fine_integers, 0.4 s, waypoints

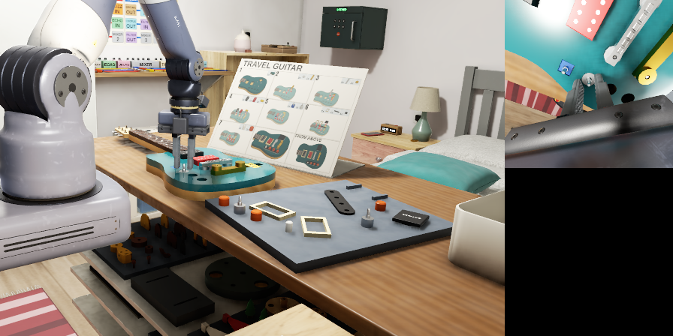R 410 147 57, 0 0 -100, 70 -71 0, 20. Base. Camera -177 -810 354, 62 74 -26, 78 -63 4
40954,14671,5681,-29040,-11956,76,2003,0,0,0

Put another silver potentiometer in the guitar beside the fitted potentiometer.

40790,12865,8542,-29019,-12080,69,2003,-1,-60,0
